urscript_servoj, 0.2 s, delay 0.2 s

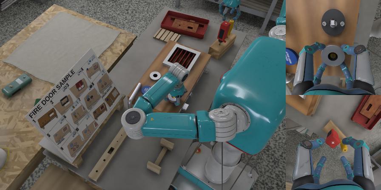R joints 76 100 -59 120 -70 94 -47, 350 -410 280, 1 -1 -100, -6 -100 1, 62, tips 0 -38 123, 37 0 123, 0 38 123, -38 0 123. L joints 68 48 -63 132 -103 91 -31, 327 125 134, 8 -10 -99, -60 -80 4, 50, tips 0 33 122, 35 0 123, 0 -30 121, -29 0 121. Torso joints 442. Base. Camera -47 843 1229, 37 -47 -80, -79 -61 -1
servoj([1.3304, 1.7525, -1.0243, 2.0980, -1.2269, 1.6425, -0.8117]) # right
rq_move(130) # right
set_thumb([0.000, -0.038, 0.123]) # right
set_index([0.037, 0.000, 0.123]) # right
set_middle([0.000, 0.038, 0.123]) # right
set_ring([-0.038, 0.000, 0.123]) # right
servoj([1.1946, 0.8298, -1.1071, 2.3081, -1.7919, 1.5897, -0.5414]) # left
rq_move(154) # left
set_thumb([0.000, 0.033, 0.122]) # left
set_index([0.035, 0.000, 0.123]) # left
set_middle([0.000, -0.030, 0.121]) # left
set_ring([-0.029, 0.000, 0.121]) # left
set_torso([0.442])
set_base([0.000, 0.000, 0.0000])

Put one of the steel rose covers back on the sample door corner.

rq_move(129) # right
servoj([1.1837, 0.8275, -1.1177, 2.3058, -1.8096, 1.5828, -0.5446]) # left
rq_move(184) # left
set_thumb([0.000, 0.000, 0.105]) # left
set_index([-0.013, 0.000, 0.093]) # left
set_middle([0.000, 0.012, 0.094]) # left
set_ring([0.012, 0.000, 0.093]) # left
set_base([0.000, 0.000, -0.0003])
